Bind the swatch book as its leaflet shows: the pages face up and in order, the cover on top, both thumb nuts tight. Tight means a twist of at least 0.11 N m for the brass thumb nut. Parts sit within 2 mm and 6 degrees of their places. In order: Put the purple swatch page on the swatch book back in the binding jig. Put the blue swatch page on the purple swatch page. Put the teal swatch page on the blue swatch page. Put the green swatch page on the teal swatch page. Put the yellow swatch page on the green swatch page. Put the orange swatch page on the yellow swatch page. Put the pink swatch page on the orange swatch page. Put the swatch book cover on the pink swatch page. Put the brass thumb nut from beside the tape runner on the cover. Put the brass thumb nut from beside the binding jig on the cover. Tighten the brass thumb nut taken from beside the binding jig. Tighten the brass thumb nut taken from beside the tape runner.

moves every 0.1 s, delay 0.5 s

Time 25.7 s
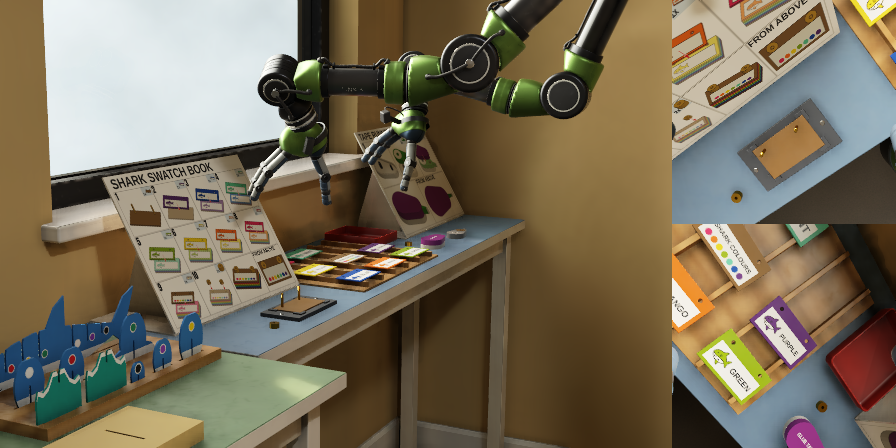C510 R526575843456590507449469581126t500425646i512574647m488574647e623531825 L475575751478595523593514534126t500575645i512426647m488426647e557511719

R501499500 L501499500
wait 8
R501500500501499501500t500501500i500499500m500499500 L502499498500499500500t500499500i500501500m500501500
R501501499503495505500t500509500i500491500m500491500 L500500488500495501500t500491500i500509500m500509500
R501502498507489511500t500512500i500488500m500488500 L498502474500490502500t500488500i500512500m500512500
R502503497512482518500t500511500i500489500m500489500 L496504457499483503500t500489500i500511500m500511500
R503503495516476523500t500510499i500490499m500490499 L495505444499478504500t500489500i500511500m500511500
R506502493520472524500t500511500i500489500m500489500 L496506436499474504500t500489500i500511500m500511500
R509500491522470523500t500511500i500489500m500489500 L497506434499473504500t500489500i500511500m500511500
R513499490524469520500t500512500i500488500m500488500 L500505434499472504500t500489500i500511500m500511500
R516497489525468519500t500511500i500489500m500489500 L504504434499472503500t500489498i500511497m500511497
R519496489526468517500t500511500i500489500m500489500 L508503434500472503500t500489494i500511493m500511493
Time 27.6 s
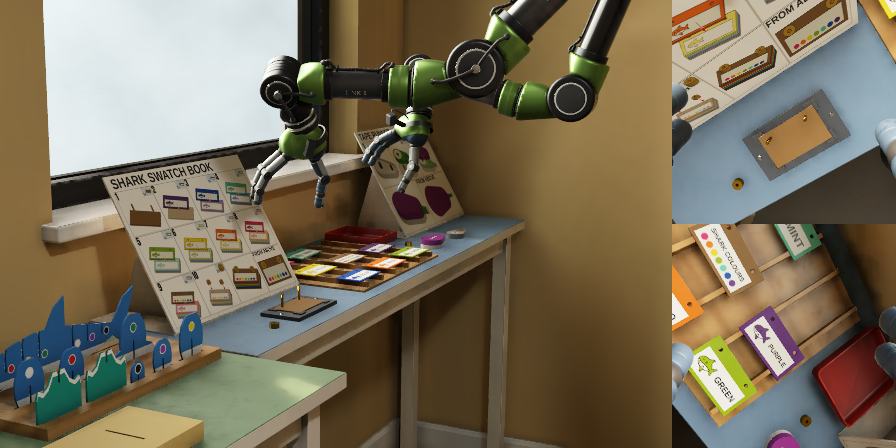C510 R526576843442581508444453568107t500437646i512561647m488561647e632534822 L474577741472594519587516547107t500563646i512438647m488438647e561516713

R522495488527468515500t500511500i500488500m500488500 L511502435500472504500t500488488i500512487m500512487
R525495487528469513500t500502500i500498500m500498500 L516501436501472504500t500488486i500512487m500512487
R528496486529469511500t500510498i500492499m500492499 L519500437501471504500t500489489i500511490m500511490
R530497487530469509500t500505500i500496500m500496500 L523499437501471504500t500489494i500510495m500510495
R531497488531469508500t500509499i500493499m500493499 L525498439502471504500t500494499i500505499m500505499
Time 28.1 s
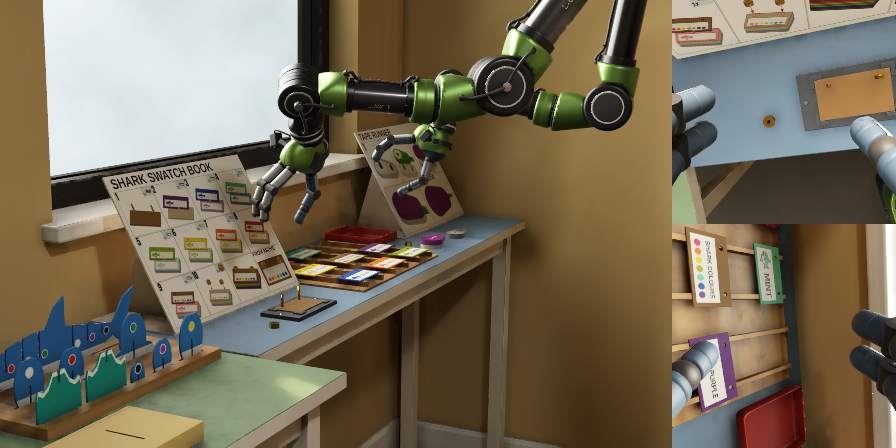C510 R530575838417556498444419517073t500454646i512544647m488544647e650537816 L473579711463593504559521578073t500546645i512456645m488456645e571522703

R533497490532469506500t500501500i500498500m500498500 L529496440502470504500t500495498i500504499m500504499
R535498491532470504500t500499500 L533495442503470504500t500497500i500503500m500503500
R536498493533471503500 L536494444503470504500t500495498i500504499m500504499
R537498495533472502500 L539494446504470505500t500490496i500507498m500507498
R537498498534472500500 L542492449504469506500t500498500i500502500m500502500
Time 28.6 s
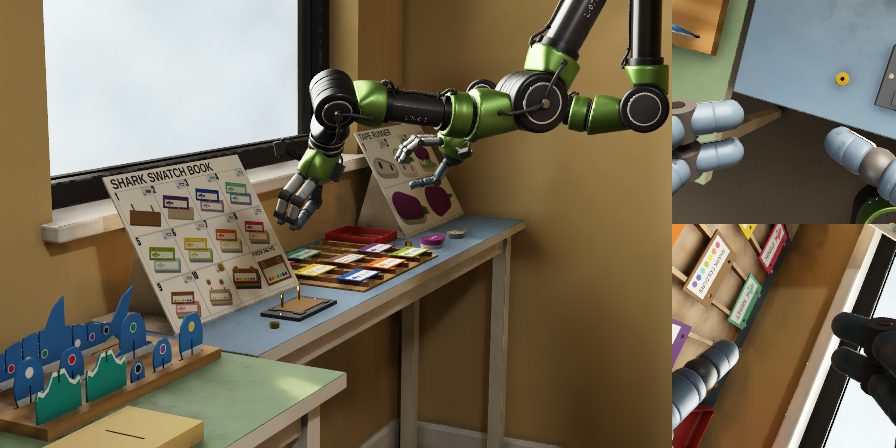C510 R541573832414547478466417456051t500466645i512534646m488534646e667536810 L480580681459591488519521596038t500528630i512473631m488473631e584529696

R537497500535473499500 L545491452504469506500t500502502i500500501m500500501
R537495503536474498500 L548489454505469506500
R536494505536475498500 L550488457505469507500t500502501
R535492508536475497500 L552486460506468508500
R535490511537476496500 L554485463506468508500
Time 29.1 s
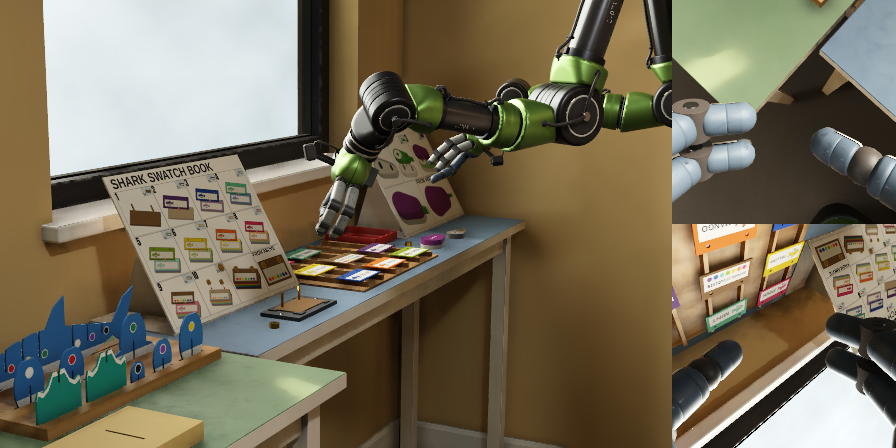C510 R557573828425557466501450413050t500466645i512533646m488533646e682533805 L495577655462589475472515595023t500519627i512479629m488479629e598533695

R534486513537477496500 L556483467506468509500
R532484515538478495500 L558481471506468510500
R530480516538479495500 L559479475506468511500
R527479517537481495500 L560477478507468512500
R523481515532484495500 L560475482507468513500
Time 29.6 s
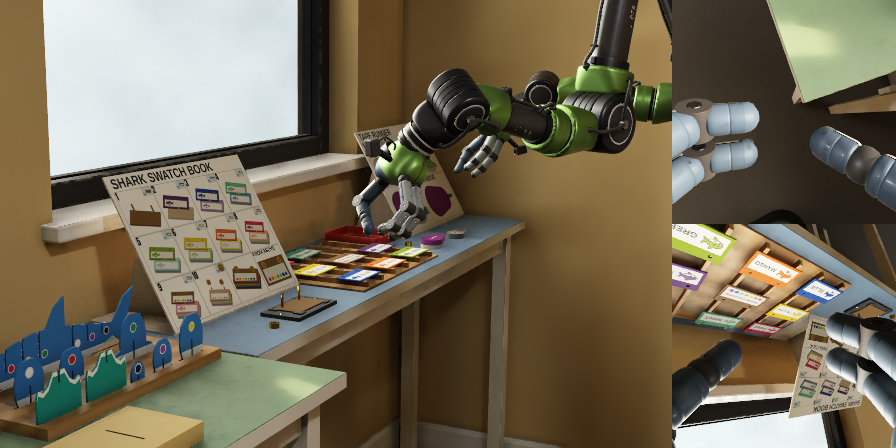C510 R573571830441577477538502408050t500466645i512533646m488533646e697527801 L517572635467588466430501571027t500523630i512478631m488478631e612536700

R517485512525487496500 L558473486506469514500
R510491507515492498500 L549476490505473512500
L538481493504479510500
L522489496502487506500
R500500501 L510495498
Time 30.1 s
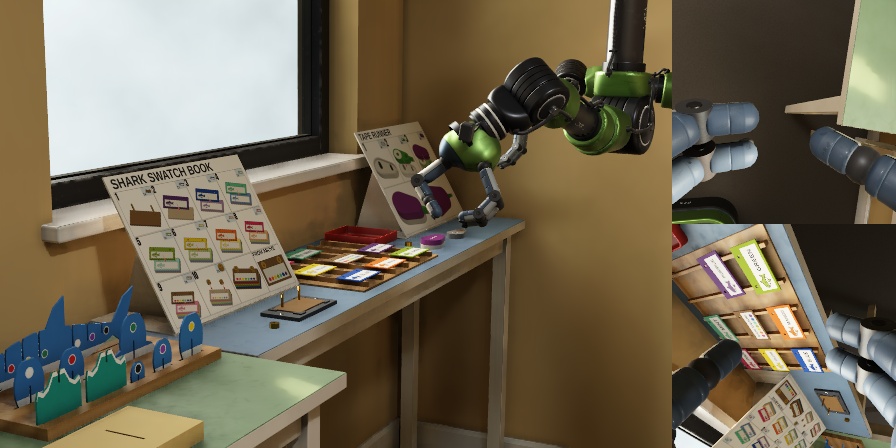C510 R586563837450586508566544439050t500466645i512533646m488533646e710518798 L543564622471587461406481528027t500523629i512478631m488478631e623537711

hold
hold
hold
hold
B506499502
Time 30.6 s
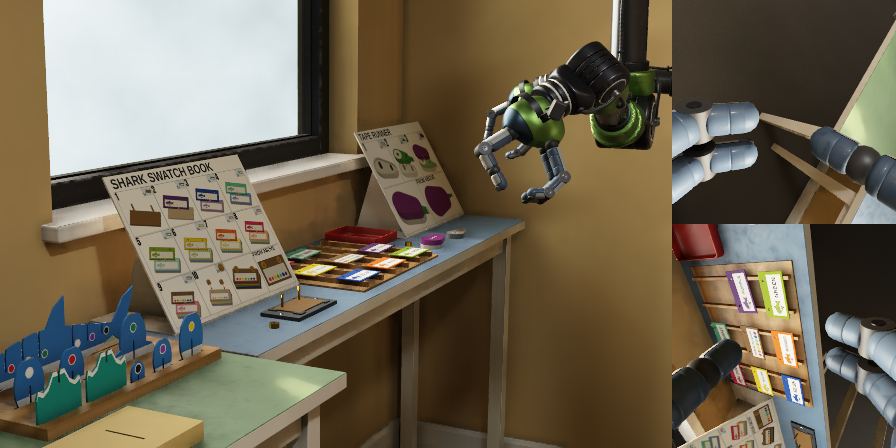C510 R590560840451585519572551454050t500466645i512533646m488533646e712516797 L561555618470585457407465495027t500523629i512478631m488478631e626536720

B517497504
B529495507
B540493510
B549492513
B555491514
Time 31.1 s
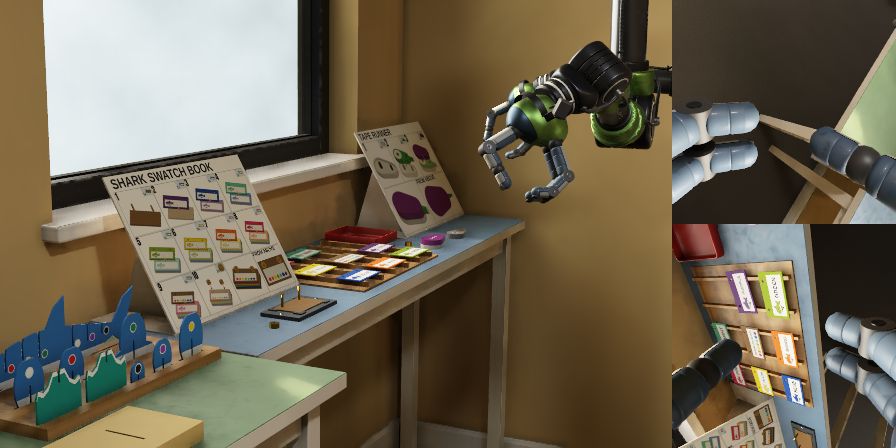C510 R589559840451585518572551454050t500466645i512533646m488533646e711516797 L561555618471585456407465494027t500523629i512478631m488478631e625536720

B558490515
B559490516
B558491515
B554491514
B547492512
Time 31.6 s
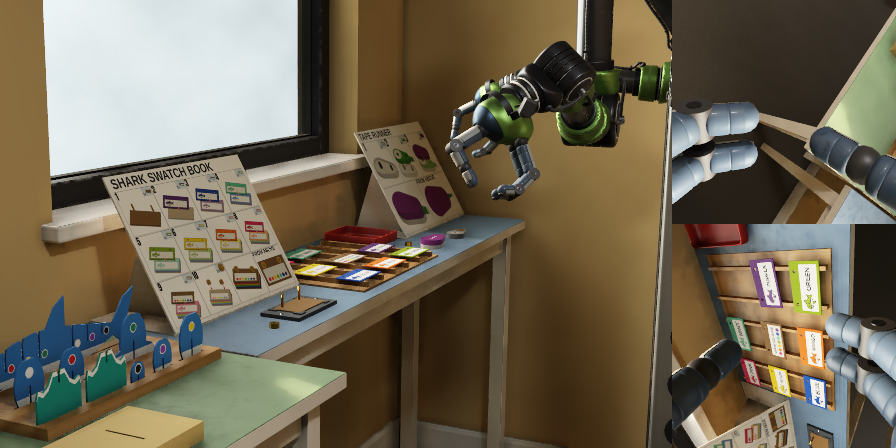C510 R565560848451585516574551457050t500466645i512533646m488533646e689516810 L545555625473585455407465490027t500523629i512478631m488478631e606536730

B539494510
L503499499500500500500 B529495508
B517497505
hold
hold
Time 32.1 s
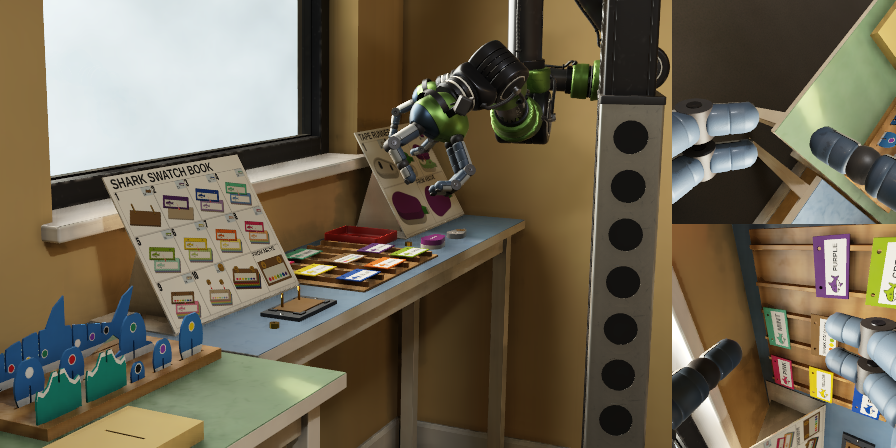C510 R532560857450586513577551461050t500466645i512533646m488533646e658516825 L525555633476585454407465485027t500523629i512478631m488478631e580536741

L503500499
hold
hold
hold
hold
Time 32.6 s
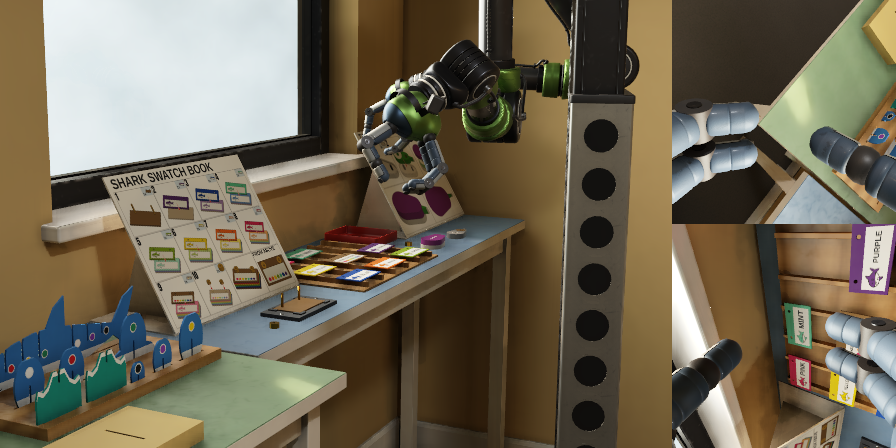C510 R523560858450585513577551462050t500466645i512533646m488533646e650516829 L520555635476585453408465483027t500523629i512478631m488478631e572536743

hold
hold
hold
R500502500 L500502500
R500508501e500508500 L500507501e500508500
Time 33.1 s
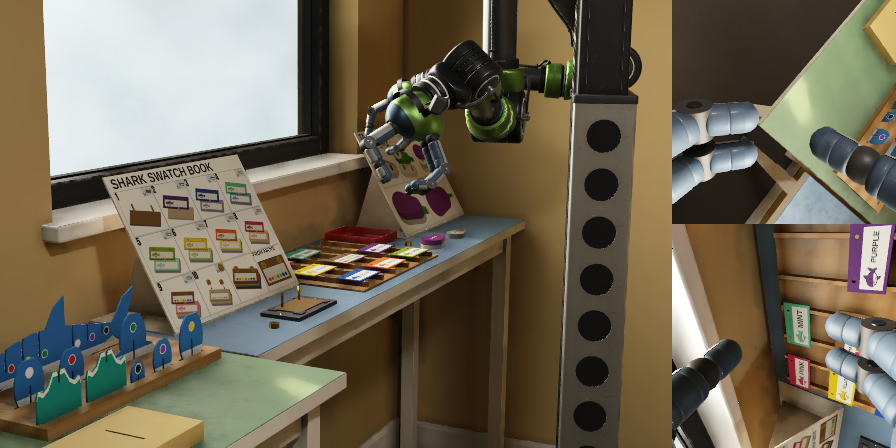C510 R523560858450585513577551462050t500466645i512533646m488533646e650516829 L520555635477585453408466483027t500523629i512478631m488478631e573536743

R500515501e500516500 L500515501e500516500
R500523501e500523500 L500522501e500523500
R500528500e500525500 L500528500e500525501
R500531500e500526501 L500531500e500525501
R500528500e500525500 L500529500e500525501
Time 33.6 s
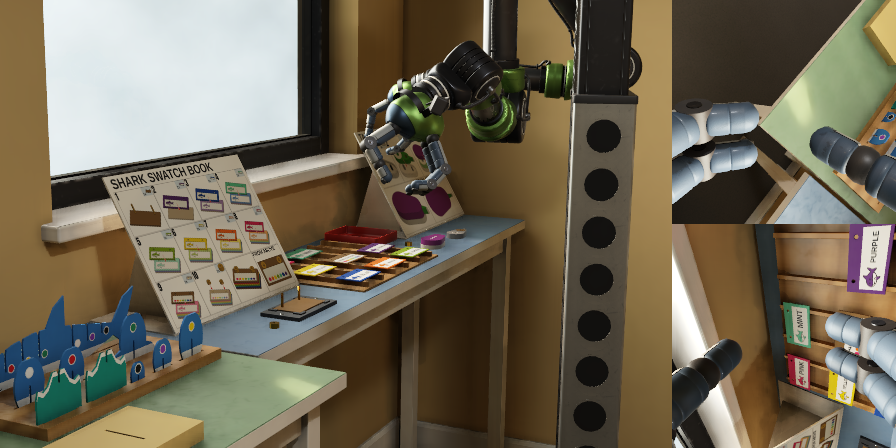C510 R523561858450585513577551462050t500466645i512533646m488533646e650517829 L520556635476585453408465483027t500523629i512478631m488478631e573537743

R500526500e500525500 L500526500e500525500
R500525500e500525500 L500524500e500525500
R500525500e500525500 L500524500e500525500
R500524500e500525500 L501524501e500525500
R500524501e500525500 L501525501e500525500
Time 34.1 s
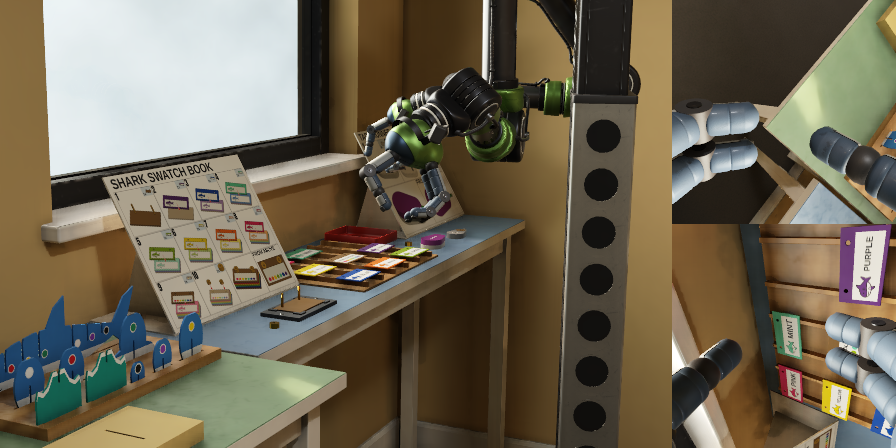C510 R523573858450585513577551462050t500466645i512533646m488533646e650528829 L520568635476585453408465483027t500523629i512478631m488478631e573548744

R500525501e500525500 L500525501e500525500
R500524501e500525500 L500523500e500525499
R500524500e500525500 L500524500e500525499
R501522500e501525500 L500522500e500525499
R501517500e501523500 L500517500e499524498
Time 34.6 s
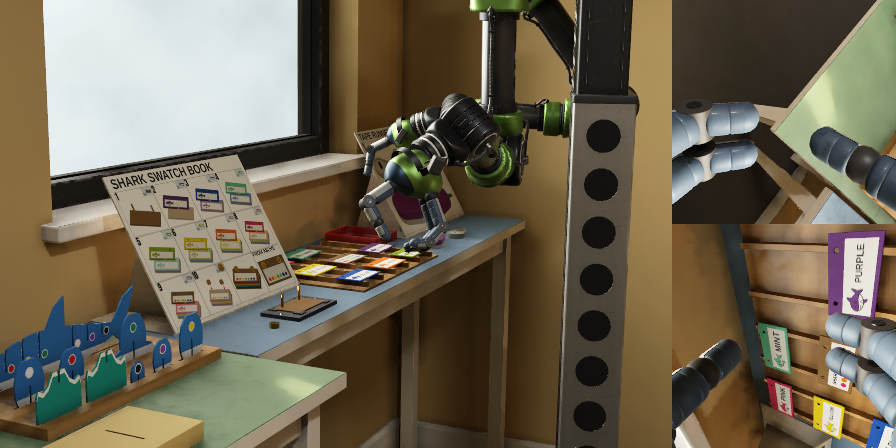C510 R523584858450585513577551462050t500466645i512533646m488533646e650539829 L520579635476585453408465483027t500523629i512478631m488478631e573559744

R500510500e501515500 L500509500e500516498
hold
hold
hold
R500504501499500496500
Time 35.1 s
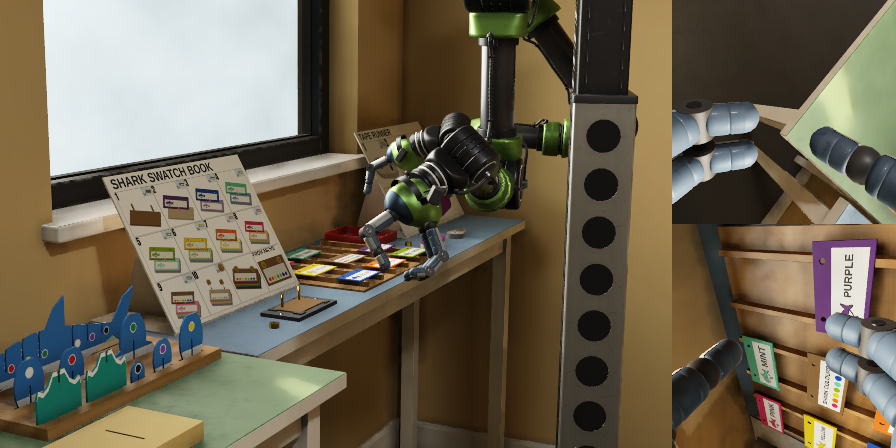C510 R523594858450585513577551462050t500466645i512533646m488533646e650550829 L520590635476585453408465483027t500523629i512478631m488478631e573570744

R500507501498500492500
R499512501497500487500
R499515500496500483500
R499518500495500480500
R499518500495500479500
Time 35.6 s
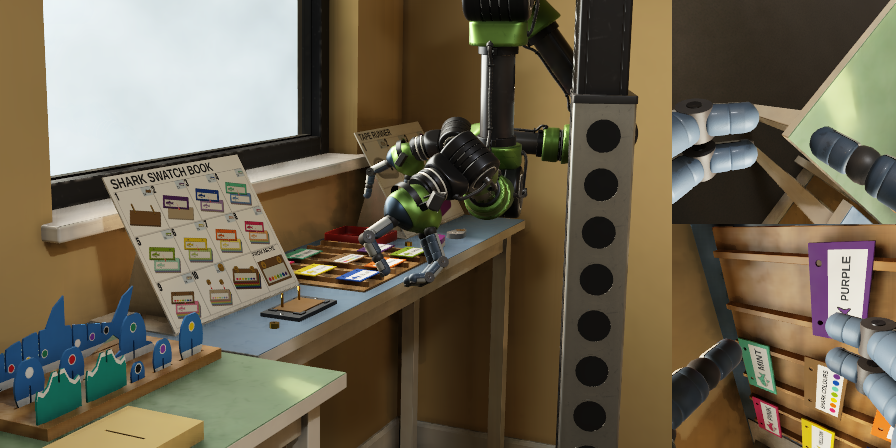C510 R523595858451586512578550462050t500466645i512533646m488533646e649552829 L520590635476585453408465483027t500523629i512478631m488478631e573572743

R499518500494500479500
R499517500495500480500
R499514500496500483500
R499511500497500487500
R500507500497500491500
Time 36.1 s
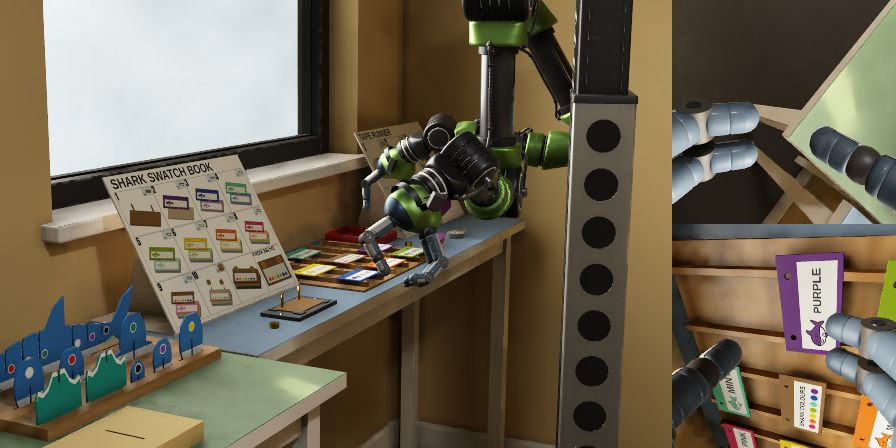C510 R524602858474596507587527460050t500466645i512533646m488533646e638560831 L520590635476585453408465483027t500523629i512478631m488478631e573572743

R500505500498500494500
hold
hold
hold
R499507499
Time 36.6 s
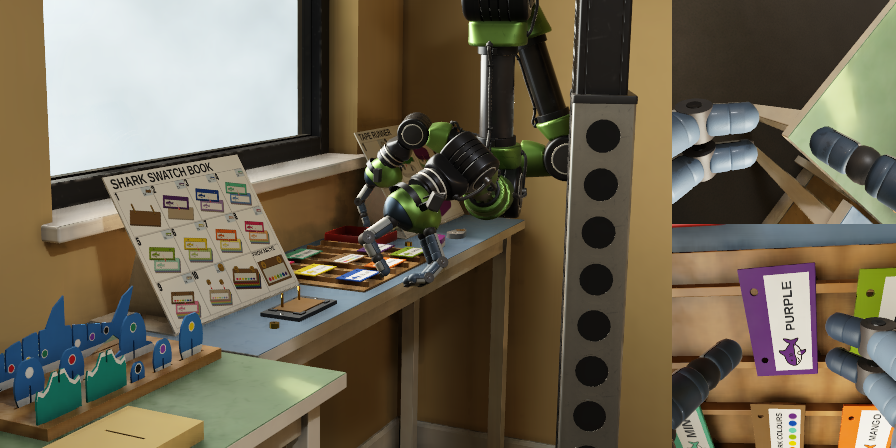C510 R523609858497600501591503459050t500466645i512533646m488533646e624566833 L520590635476585453408465483027t500523629i512478631m488478631e573572743

R498514498
R496520497
R495522496
R497521497
R499518498
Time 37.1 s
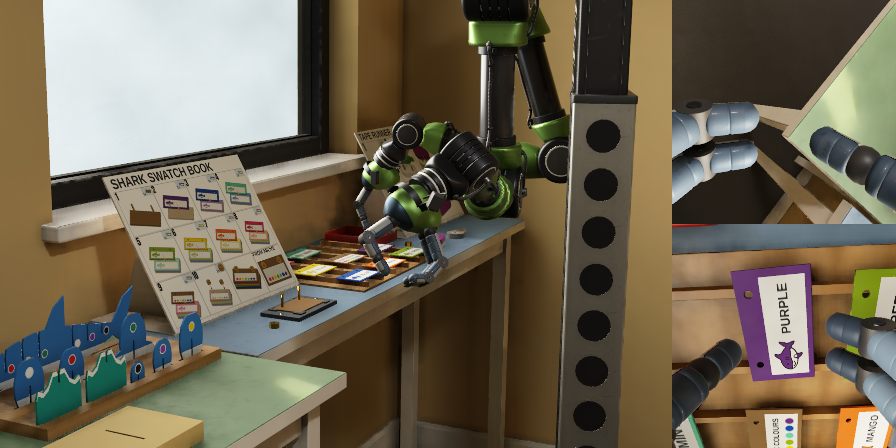C510 R523610858500600500591500459050t500466645i512533646m488533646e623567833 L520590635476585453408465483027t500523629i512478631m488478631e573572743

R500512499
hold
hold
hold
Rt500501500i500499500m500499500
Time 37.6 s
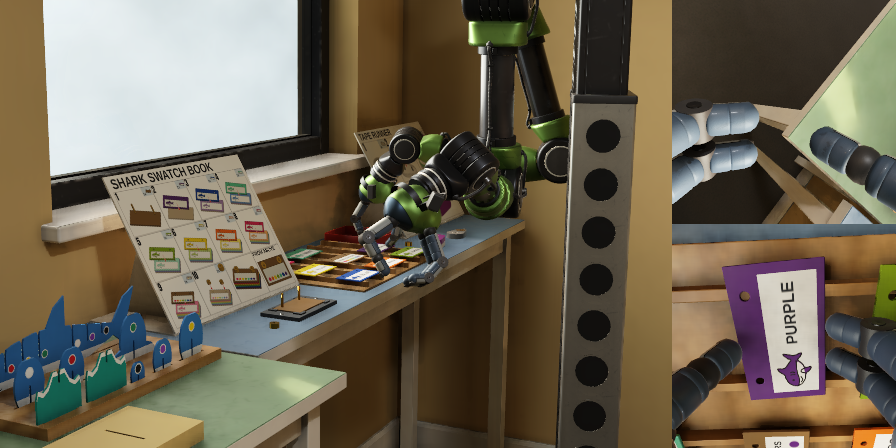C510 R522619857500600500591500459050t500466645i512533646m488533646e622567834 L520590635476585453408465483027t500523629i512478631m488478631e573572743

R500501500t500505500i500496500m500496500
hold
hold
R501502500t500505499i500496499m500496499
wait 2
R501499500
R501489500
R500478496
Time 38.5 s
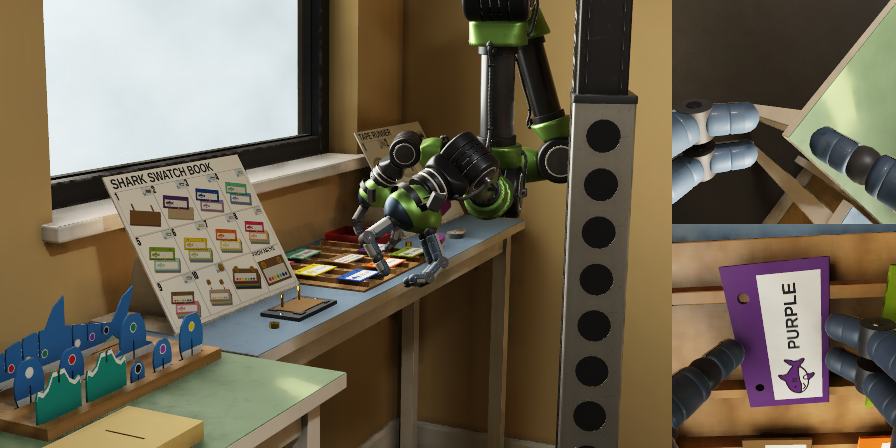C510 R521620857500600500591500459048t500467645i512532646m488532646e622567834 L520590635476585453408465483027t500523629i512478631m488478631e573572743

R495475480t500504500i500496500m500496500
R490479461t500504500i500495500m500495500
R488488456t500504501i500495501m500495501
R492494470i500498501m500497501
Rt500503500i500498500m500498500
Rt500503500i500496500m500496500
Rt500504500m500496500
